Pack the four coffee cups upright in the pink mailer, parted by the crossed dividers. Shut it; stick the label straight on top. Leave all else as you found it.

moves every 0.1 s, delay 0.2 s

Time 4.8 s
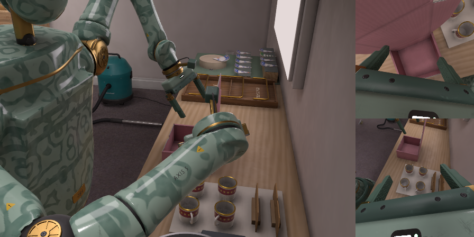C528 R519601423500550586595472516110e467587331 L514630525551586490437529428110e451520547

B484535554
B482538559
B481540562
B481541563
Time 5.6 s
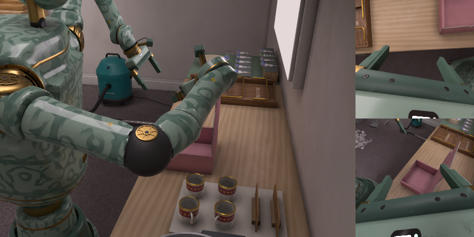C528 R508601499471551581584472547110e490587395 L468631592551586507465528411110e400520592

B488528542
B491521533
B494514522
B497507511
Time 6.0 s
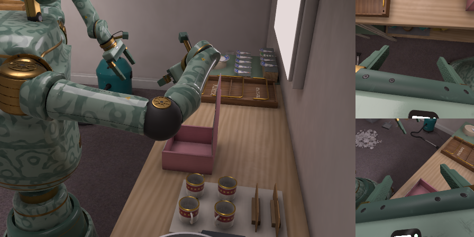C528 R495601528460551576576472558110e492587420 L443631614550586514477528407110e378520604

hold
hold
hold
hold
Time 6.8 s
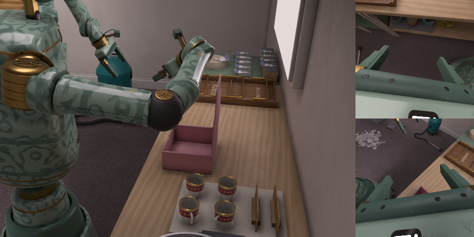C528 R492601533458551575574472561110e492587424 L437631618549586516480529406110e375520605

R499488498509503502500e498498487
R500483496512504504500e497499483
R502478495514506505500e496500479
R505475493516509505500e494500476
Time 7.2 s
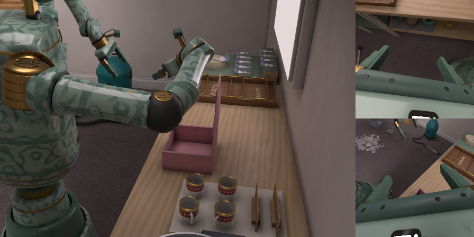C528 R492598532459542581577468555110e491587419 L437631618549586516480528406110e375520605

R509473490517512507500e492500472
R514472486518515509500e490500470
R521474481517519510500e488500468
R527479476514522510500e485499467
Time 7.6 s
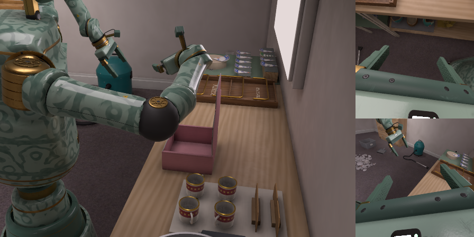C528 R495587529470517594587465534110e488586407 L437631618549586516480528406110e375520605

R532487471511525511500e483499467
R536496466508528513500e481498466
R537507460503530515500
R534518455498530516500
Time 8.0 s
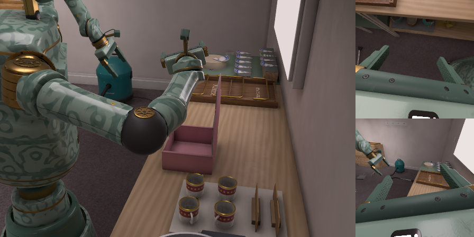C528 R508579518504496600597477495110e481585392 L437631618549586516480528406110e375520605

R528528451494529516500e476496471
R520535450490527515500e476496474
R512541450487524516500e477496477
R503544451485521516500e478495479
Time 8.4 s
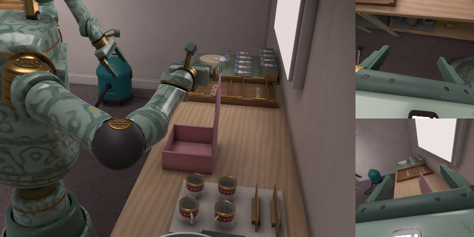C528 R522588497546506588589497454110e470584379 L437630618549586516480529406110e375520605

R495542454484517515500e480495483
R491537458485513513500e481496485
R488531466487510512500
R488525473489508510500
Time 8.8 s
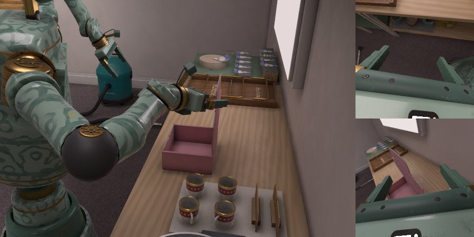C528 R522607477565536567571502430110e461582371 L437631618549586516480529406110e375520605

R490517481492505507500
R493510489495502504500
hold
hold
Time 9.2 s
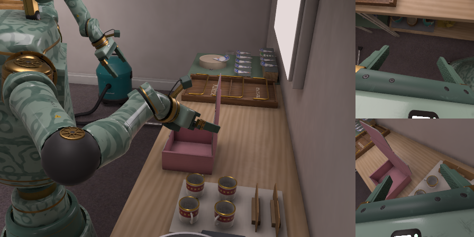C528 R518617466565554554564500423110e457581368 L437631618549586516480529406110e375520605

hold
R500499500
hold
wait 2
R509517499497498503500
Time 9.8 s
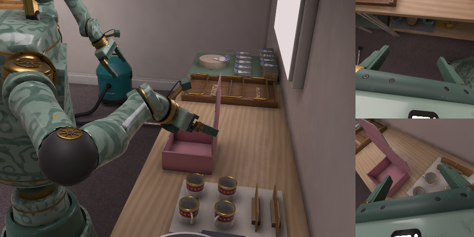C528 R517617465565555553564500423110e457581368 L437631618549586516480529406110e375520605

R519535497494495507500
R523544497493494508500
R523543497493494507466
R522542496493494507500
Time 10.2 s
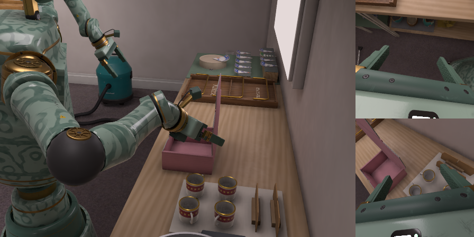C528 R524629465557563553568500427110e461583371 L437631618549586516480529406110e375520605

R522541496493495507500
R521540497493495507500
R518538499494496506500
R513535502496497503500
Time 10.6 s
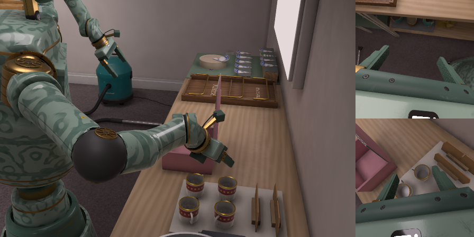C528 R534648463545574550574500433076e469587379 L437631618549586516480529406110e375520605

R508530504498499501500
R504517503
R501505501
hold
